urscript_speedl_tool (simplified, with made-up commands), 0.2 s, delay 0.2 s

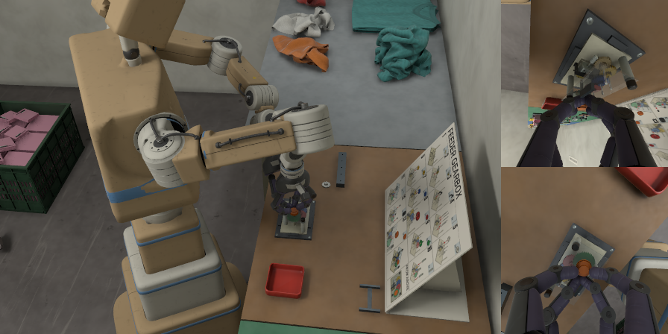R 42 1135 1087, 0 100 0, -94 0 -34, 14, tips 0 -16 130, 0 14 130. L 38 1132 1112, 26 75 -61, 92 -1 39, 0, tips 0 7 145, 0 -4 146. Base. Camera 1196, -4 66 75, 100 7 0

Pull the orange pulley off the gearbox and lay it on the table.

right: speedl(in_tool([0.001, -0.001, -0.026, 0.00, 0.00, 0.00]), a=5)
right: rq_move(255)
right: set_thumb([0.000, -0.009, 0.004])
right: set_index([0.000, 0.021, 0.006])
left: speedl(in_tool([0.000, 0.000, 0.000, 0.00, 0.00, 0.00]), a=5)
left: rq_move(255)
left: set_thumb([0.000, 0.000, 0.000])
left: set_index([0.000, 0.000, 0.000])
set_base([0.000, 0.000, 0.00])
